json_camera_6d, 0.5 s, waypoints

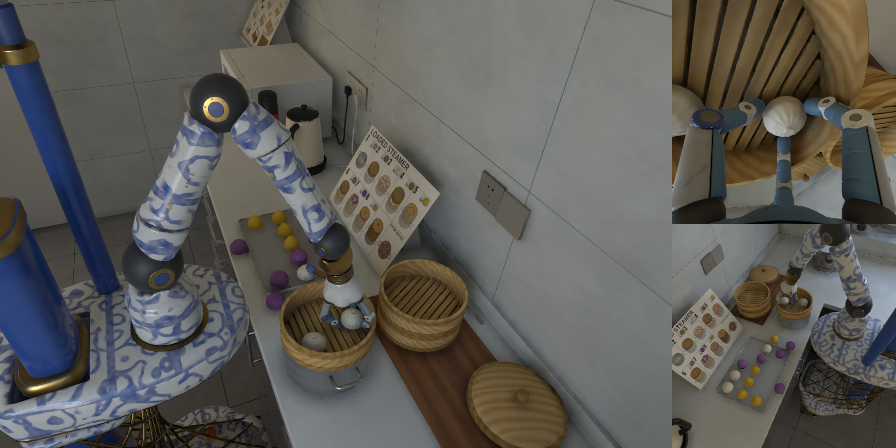R 35 212 1088, 18 72 67, 91 -38 17, 52, tips 0 -33 146, 30 17 147, -30 17 146. Base. Camera 968, 3 -78 -62
{"arm": {"position": [0.035, 0.212, 1.088], "rotation": [-0.380, -0.582, 0.719, 0.908, -0.383, 0.169], "gripper": 0.052, "thumb": [0.000, -0.033, 0.146], "index": [0.030, 0.017, 0.147], "middle": [-0.030, 0.017, 0.146]}, "base": [0.000, 0.000, 0.000]}

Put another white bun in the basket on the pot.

{"arm": {"position": [0.026, 0.179, 1.062], "rotation": [-0.380, -0.582, 0.719, 0.908, -0.384, 0.169], "gripper": 0.059, "thumb": [0.000, -0.039, 0.146], "index": [0.033, 0.019, 0.147], "middle": [-0.032, 0.019, 0.146]}, "base": [0.000, 0.000, 0.000]}
